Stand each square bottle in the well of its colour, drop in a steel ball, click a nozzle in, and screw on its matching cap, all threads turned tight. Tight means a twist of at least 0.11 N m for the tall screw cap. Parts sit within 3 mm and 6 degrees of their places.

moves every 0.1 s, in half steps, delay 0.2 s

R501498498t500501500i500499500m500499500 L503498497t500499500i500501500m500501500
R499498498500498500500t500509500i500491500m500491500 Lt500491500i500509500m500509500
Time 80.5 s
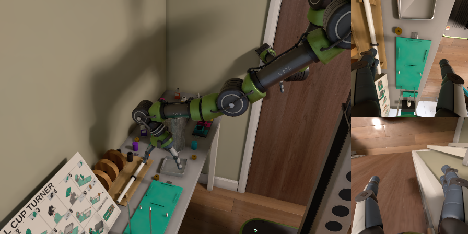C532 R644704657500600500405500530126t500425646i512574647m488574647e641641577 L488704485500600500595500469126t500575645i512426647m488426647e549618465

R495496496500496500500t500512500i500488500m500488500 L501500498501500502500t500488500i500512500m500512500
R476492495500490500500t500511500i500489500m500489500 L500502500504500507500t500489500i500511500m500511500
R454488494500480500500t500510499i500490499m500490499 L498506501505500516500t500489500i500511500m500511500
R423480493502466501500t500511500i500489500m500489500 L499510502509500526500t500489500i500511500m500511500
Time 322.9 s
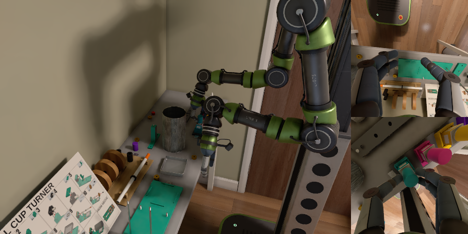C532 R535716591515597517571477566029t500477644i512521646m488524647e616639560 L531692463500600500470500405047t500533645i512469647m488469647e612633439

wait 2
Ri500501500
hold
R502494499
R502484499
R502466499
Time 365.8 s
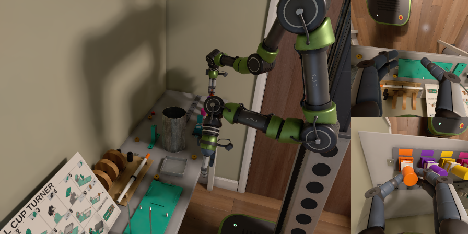C532 R558714662496599486467485407020t500480645i512517647m488516647e601634584 L531692463500600500470500405047t500533645i512469647m488469647e612633439

R504502501502644499500
R505500497501646498500
R506500495501646498500
R503500497500646500500
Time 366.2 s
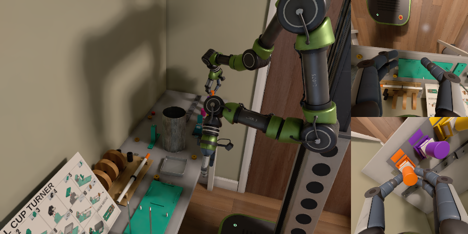C532 R559714663487599494409486461020t500480645i512518647m488516647e596630591 L531692464500600500470500405047t500533645i512469647m488469647e612633439

R503500497500646500500
R503500497498646499500
R504500495498646499500
R502500494498646501500
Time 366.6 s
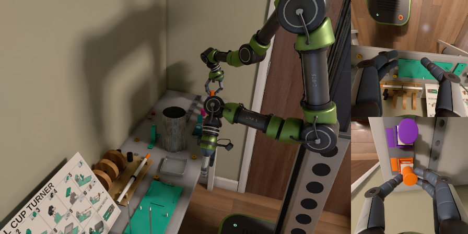C532 R559715663487599505407486533020t500480645i512518647m488516647e594628597 L531692464500600500470500405047t500533645i512469647m488469647e612633439

R502500494499646502500
R499500496499646502500
R499500496499646502500
R497500495499646502500t500510497i500490496m500491497
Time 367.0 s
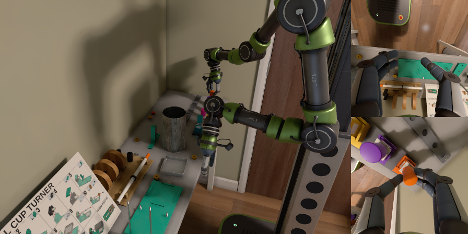C532 R559715662497599514474486595020t500480645i512518647m488516647e595626600 L531692464500600500470500405047t500533645i512469647m488469647e612633439

R497500497499646504500
R497500497501646504500
R497500497501646502500
R496500499501646502500
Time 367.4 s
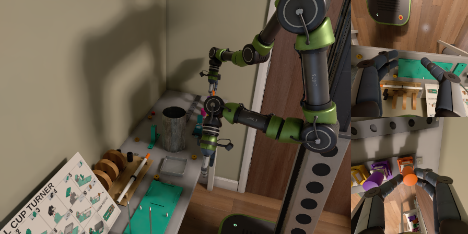C532 R559715662507599513545485588020t500479645i512517646m488516647e598628598 L531692464500600500470500405047t500533645i512469647m488469647e612633439

R496500499501646502500
R498500499503646503500
R498500499504646501500
R499500502504642501500
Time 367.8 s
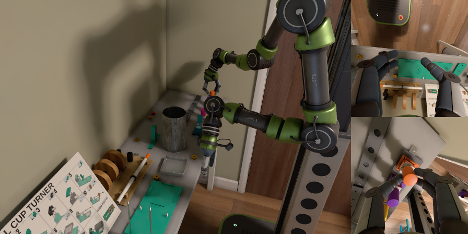C532 R559715662515599502598485513020t500479645i512517646m488516647e603633588 L531692464500600500470500405047t500533645i512469647m488469647e612633439

R499500502504636501500
R499500502503612503500
R498500501504584501500
R500498500504552501500
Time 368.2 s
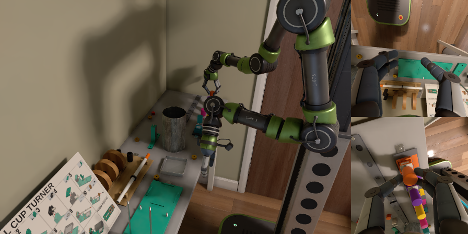C532 R559715662512599491578485440020t500479645i512517646m488516647e605635583 L531692464500600500470500405047t500533645i512469647m488469647e612633439

hold
Rt500509497i500491497m500492497
Rt500507498i500493498m500494498
hold
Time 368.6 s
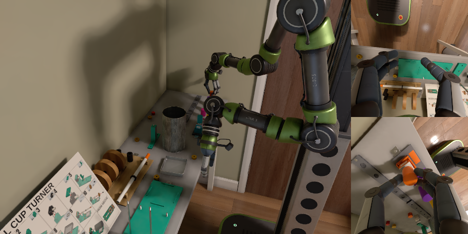C532 R558715662510599490563486424020t500479645i512517646m488516647e605635582 L531692464500600500470500405047t500533645i512469647m488469647e612633439

hold
Rt500505499i500496499m500496499
R501498498500496500500t500501500i500499500m500499500
R501498498500486500500t500499500i500501500m500501500
R501498498500470500500t500498500i500502500m500503500
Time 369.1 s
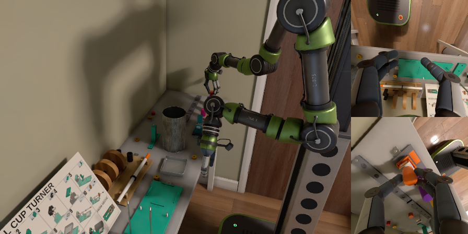C532 R558715662510599490563486424022t500479645i512518647m488516647e605635581 L531692464500600500470500405047t500533645i512469647m488469647e612633439

R503498497500442500500t500497500i500504500m500504500
R503498497500414500500t500495500i500506500m500508500
R503498497500388500500t500495500m500507500
R503498497499370502500t500497500
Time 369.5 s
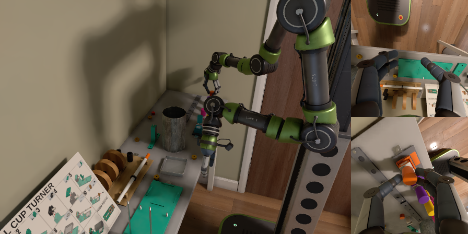C532 R559715662513599493582485445029t500475645i512522647m488520647e605635582 L531692464500600500470500405047t500533645i512469647m488469647e612633439

R501498498499360502500t500501500
R501498498499354502500t500501500
R501498498499354502500
R502498499498354501500
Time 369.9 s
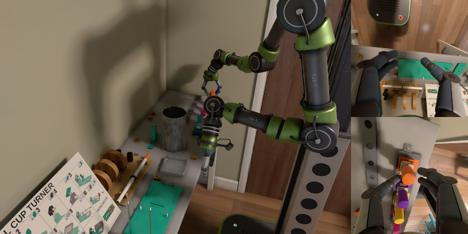C532 R559715662515599504597485519035t500473645i512525647m488525647e604633588 L531692464500600500470500405047t500533645i512469647m488469647e612633439

R502496499498354501500
R502496499498354501500
R502496499498356501500
R502496499498356499500
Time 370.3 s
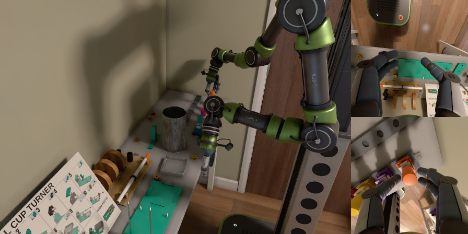C532 R559715662506599514548485586035t500473645i512525647m488525647e600629596 L531692464500600500470500405047t500533645i512469647m488469647e612633439

R502496499498356499500
R502498499498354499500
R502498499498354499500
R502498499498354499500
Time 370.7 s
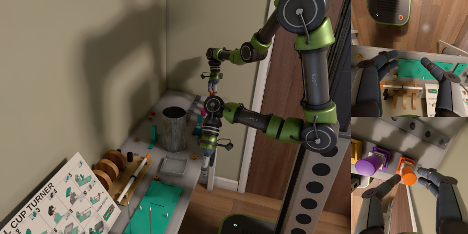C532 R559715663494599513467485593035t500473645i512525647m488525647e595626601 L531692464500600500470500405047t500533645i512469647m488469647e612633439

R500496500501356498500
R500498500501356498500
R501498498501354498500
R501498498501354498500
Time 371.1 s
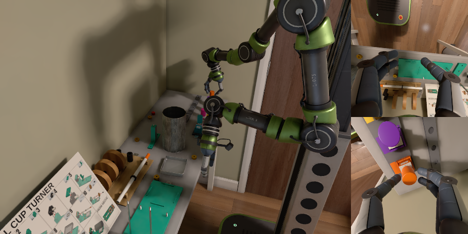C532 R559715663487599506412485546035t500473645i512525647m488525647e593626600 L531692464500600500470500405047t500533645i512469647m488469647e612633439

R501498498501354498500
R501498498501354498500
R501498498501356498500
R499498498500356500500
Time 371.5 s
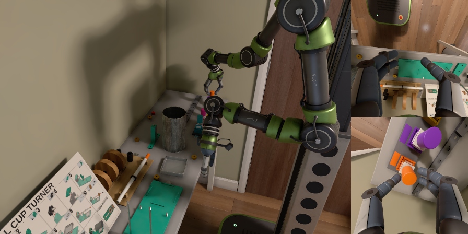C532 R558715663487599494408486464035t500473645i512525647m488525647e595629593 L531692464500600500470500405047t500533645i512469647m488469647e612633439

R499498496500356500500
R501498496502360501500
R502498499504390501500
R502496501504426501500
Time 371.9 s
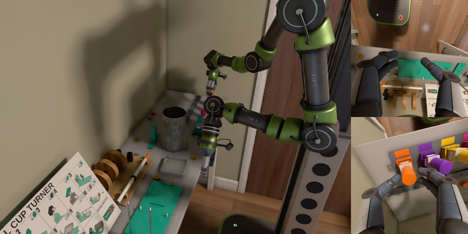C532 R558715662498599485476485404035t500473645i512525647m488525647e601634584 L531692464500600500470500405047t500533645i512469647m488469647e612633439

R502498501502460501500
hold
hold
hold
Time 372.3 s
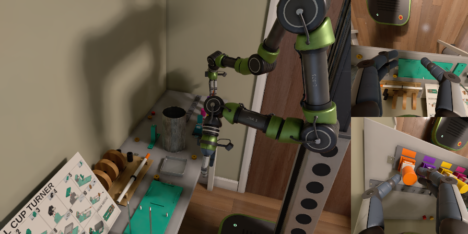C532 R558715663503599486509486401035t500473645i512525647m488525647e603635582 L531692464500600500470500405047t500533645i512469647m488469647e612633439

hold
Rt500504500i500495500m500495500
R502498499500502500500m500494500
Rt500505500i500494500m500494500
R501498498500504500500t500505500i500494499m500494499
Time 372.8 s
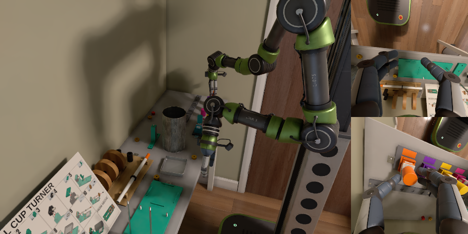C532 R558715663503599486509486401029t500476645i512522647m488522647e603635582 L531692464500600500470500405047t500533645i512469647m488469647e612633439

Rt500505500i500494500m500494500
R501500498500506500500t500499500i500499500m500494500
R502500499500522500500t500501500i500499500m500499500
R502500499500546500500t500508498i500494498m500496498
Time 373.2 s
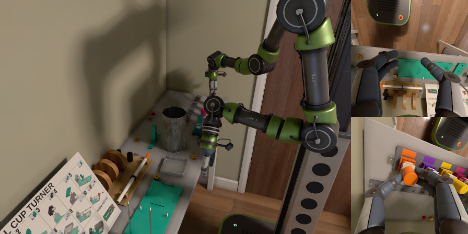C532 R558715663503599486508486401023t500479646i512519647m488518647e603635582 L531692464500600500470500405047t500533645i512469647m488469647e612633439

R502500499500580500500t500515494i500489496m500492496
R502500499500612500500t500518493i500486495m500488495
R504498499500632500500m500487495
R506498500502642499500i500485495
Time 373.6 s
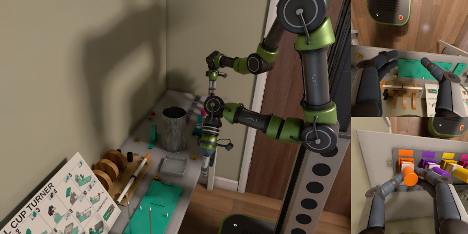C532 R558715662498599486477485404020t500481645i512518647m488517647e602634584 L531692464500600500470500405047t500533645i512469647m488469647e612633439

R504498499502644499500
R504498499501646498500
R502498499501646498500
R504498499501646498500
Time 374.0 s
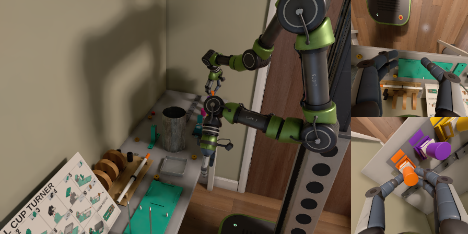C532 R559715663487599494409486461019t500481645i512518647m488517646e596630591 L531692464500600500470500405047t500533645i512469647m488469647e612633439

R503498497500646500500
R503498497500646500500
R503498497498644499500
R503498497498644499500
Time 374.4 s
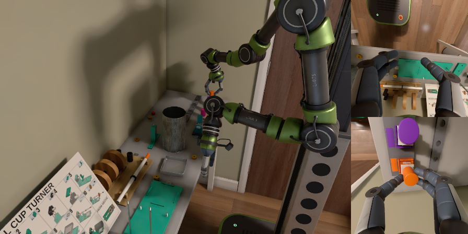C532 R559715663486599505407486533019t500481645i512518647m488517646e593627597 L531692464500600500470500405047t500533645i512469647m488469647e612633439

R503498497498644499500
R502498494500646500500
R501498496500646500500
R499498496499646502500
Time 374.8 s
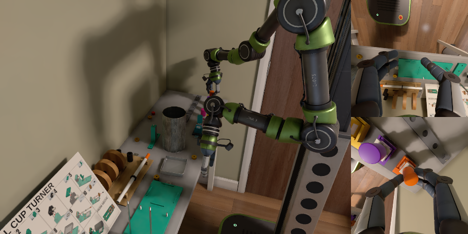C532 R559715663494599513464486592019t500481645i512518647m488517646e594625601 L531692464500600500470500405047t500533645i512469647m488469647e612633439

R499498496499646502500
R499498496499642502500
R499498496499622502500
R499498496499598502500
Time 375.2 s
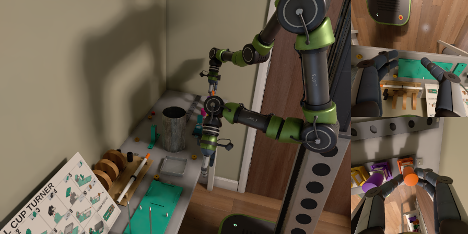C532 R559716662508599512555486583019t500481645i512518647m488517646e600629596 L531692464500600500470500405047t500533645i512469647m488469647e612633439

R499498496500580500500
R501498496500574500500
R501498498502572501500
R501498498502570501500
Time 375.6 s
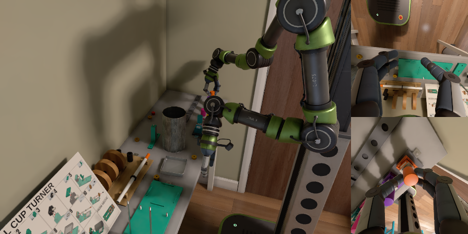C532 R559716662512599507587486548019t500481645i512518647m488517646e602631592 L531692464500600500470500405047t500533645i512469647m488469647e612633439

R501498498502570501500
R501498498500568500500
R501498498500556500500
R501498498500500500500
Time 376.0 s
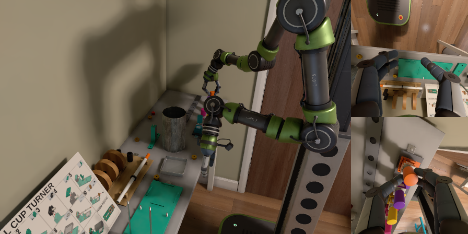C532 R559716662514599501599486504019t500481645i512517647m488517647e604633587 L531692464500600500470500405047t500533645i512469647m488469647e612633439

Ri500487494m500485494
hold
hold
R502498499
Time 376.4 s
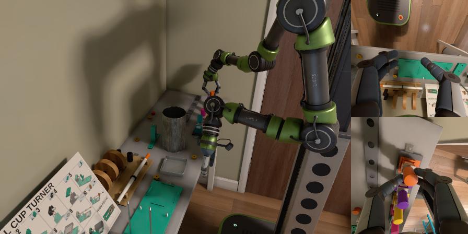C532 R558716662514599501599486504019t500481645i512517646m488517647e604633587 L531692464500600500470500405047t500533645i512469647m488469647e612633439

hold
hold
hold
hold
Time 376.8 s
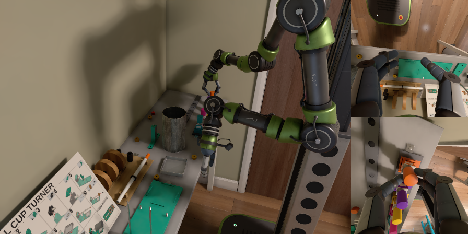C532 R558716662514599501599486504019t500481645i512517646m488517646e604633587 L531692464500600500470500405047t500533645i512469647m488469647e612633439

hold
hold
hold
hold
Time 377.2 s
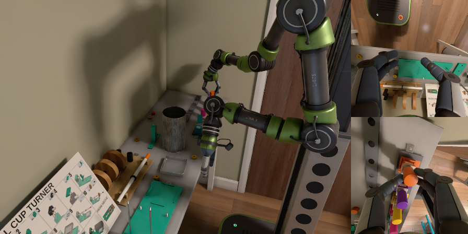C532 R559716662514599501599486504019t500481645i512517646m488517646e604633587 L531692464500600500470500405047t500533645i512469647m488469647e612633439

Rt500508498i500493498m500492498
Rt500499500i500499500m500499500
Rt500499500i500501500m500501500
Rt500498500i500503500m500503500
Rt500497500i500504500m500504500
Rt500492500i500509500m500510500
Rt500489500i500512500m500511500
Rt500493500i500509500
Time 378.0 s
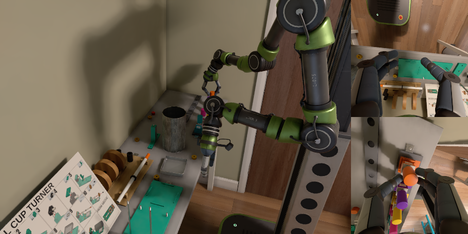C532 R559716662514599501599485504029t500476645i512522647m488522647e604633587 L531692464500600500470500405047t500533645i512469647m488469647e612633439

hold
Ri500501500
hold
hold
R501496498
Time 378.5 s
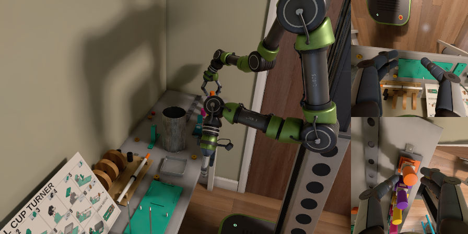C532 R559716662514599501599485504045t500469645i512531647m488531647e604633587 L531692464500600500470500405047t500533645i512469647m488469647e612633439

R501492498
R502480499
R503460497
R503438503
R507416512
R509404526
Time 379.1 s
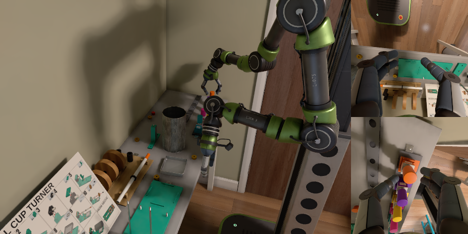C532 R559713662514599501599486504045t500469645i512531647m488531647e604634587 L531692464500600500470500405047t500533645i512469647m488469647e612633439

R514402536
R515414540
R514432536
R511452526
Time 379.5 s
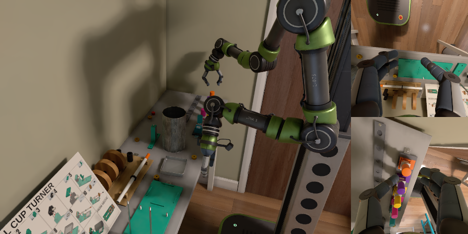C532 R560698666514599502599486504045t500469645i512531647m488531647e605633587 L531692464500600500470500405047t500533645i512469647m488469647e612633439

R508470515
hold
hold
R502496499
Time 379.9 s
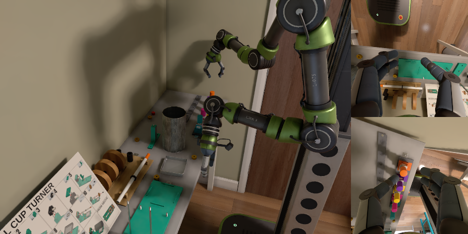C532 R562689671514599501599486504045t500469645i512531647m488531647e604632592 L531692464500600500470500405047t500533645i512469647m488469647e612633439

hold
hold
hold
hold
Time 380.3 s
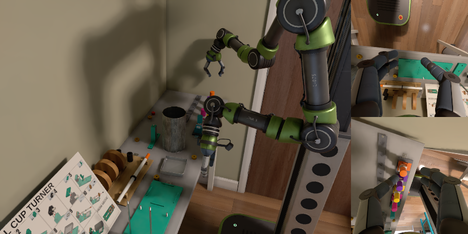C532 R562688672514599501599486504045t500469645i512531647m488531647e604632592 L531692464500600500470500405047t500533645i512469647m488469647e612633439

hold
hold
hold
hold
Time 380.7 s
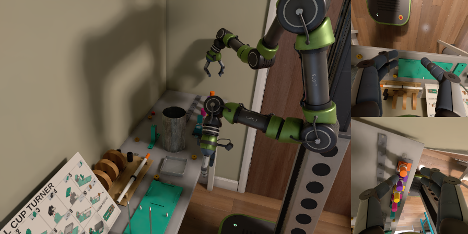C532 R562688672514599501599485504045t500469645i512531647m488531647e604632592 L531692464500600500470500405047t500533645i512469647m488469647e612633439

hold
hold
hold
hold
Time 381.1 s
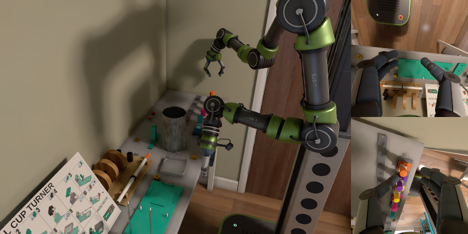C532 R562688672514599501599486504045t500469645i512531647m488531647e604632592 L531692464500600500470500405047t500533645i512469647m488469647e612633439

done
